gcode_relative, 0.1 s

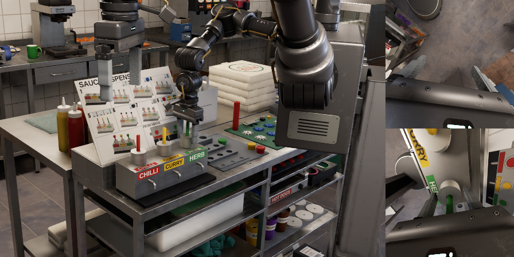R 486 -235 141, 0 0 -100, 88 -48 0, 62. L 387 501 523, 0 0 -100, 0 100 0, 110. Base. Camera 23 1252 746, 27 -90 -34, -95 -30 3

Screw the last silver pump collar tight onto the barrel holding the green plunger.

T1 G91 G1 X-0.5 Y-0.9 Z-0.4 A0.1 B0.0 C11.4 S62.1
